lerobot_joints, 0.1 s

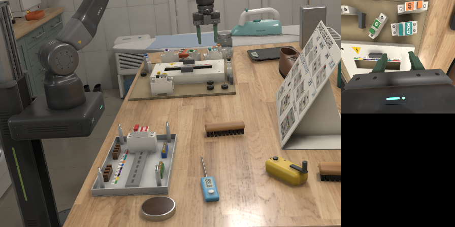R joints -40 52 53 0 75 -57, 595 367 995, 0 0 -100, 99 13 0, 57. Torso joints 481. Base. Camera 652 -1546 1460, -12 92 -38, 99 9 -10
{"j1.pos": -40.2, "j2.pos": 52.4, "j3.pos": 53.0, "j4.pos": -0.1, "j5.pos": 74.7, "j6.pos": -57.4, "grip.pos": 52, "t1.pos": 480.7, "forward.pos": 0.0, "left.pos": 0.0, "turn_left.pos": 0.0}

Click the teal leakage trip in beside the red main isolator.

{"j1.pos": -42.6, "j2.pos": 58.4, "j3.pos": 43.1, "j4.pos": -0.2, "j5.pos": 78.7, "j6.pos": -55.4, "grip.pos": 52, "t1.pos": 480.7, "forward.pos": 0.0, "left.pos": 0.1, "turn_left.pos": 0.0}
